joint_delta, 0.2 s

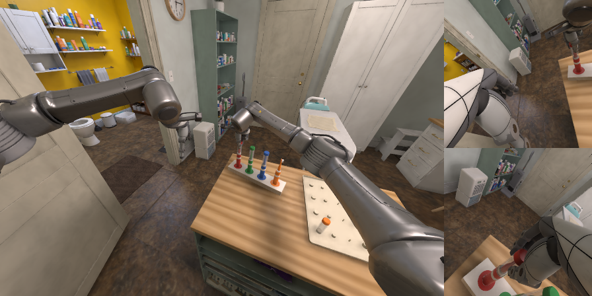R joints 74 33 -50 55 -140 76 -124, 842 -170 192, 2 -1 -100, 92 -38 2, 17, tips 16 33 134, 26 66 135, 7 67 135, -11 47 60. L joints 89 53 -65 101 -113 84 -113, 638 94 338, 0 0 -100, -100 0 0, 104, tips 9 10 133, 25 -112 135, 6 -113 135, -11 -113 131. Torso joints 786. Base. Camera 146 -7 662, 82 -7 -57, -8 -100 0

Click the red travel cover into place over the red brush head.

R500499500498500499500485t501516495i498492497m499491496r500499500 L500500500501500500500500 B500500500
